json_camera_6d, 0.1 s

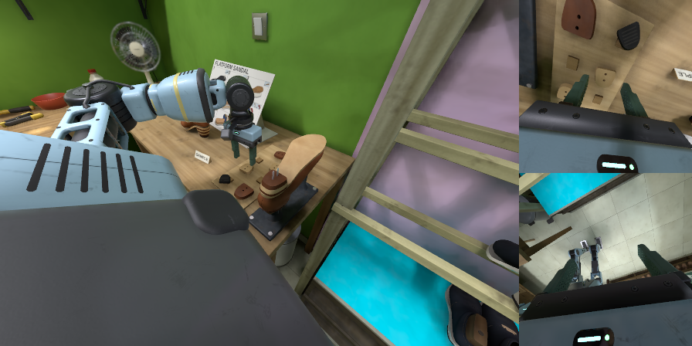R 368 212 -63, 0 74 67, 58 55 -60, 110. L -51 -51 585, 0 74 68, -81 -39 43, 59. Base. Head 55 42. Camera 425, 0 -74 -67
{"right": {"position": [0.368, 0.212, -0.063], "rotation": [0.816, -0.389, 0.428, 0.578, 0.547, -0.605], "gripper": 0.110}, "left": {"position": [-0.051, -0.051, 0.585], "rotation": [-0.585, 0.550, -0.596, -0.811, -0.393, 0.433], "gripper": 0.059}, "base": [0.000, 0.000, 0.000], "head": [0.954, 0.736]}

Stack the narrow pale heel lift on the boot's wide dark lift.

{"right": {"position": [0.368, 0.212, -0.063], "rotation": [0.816, -0.389, 0.428, 0.578, 0.547, -0.605], "gripper": 0.110}, "left": {"position": [-0.051, -0.038, 0.597], "rotation": [-0.588, 0.548, -0.595, -0.809, -0.395, 0.436], "gripper": 0.059}, "base": [0.000, 0.000, 0.000], "head": [0.952, 0.735]}
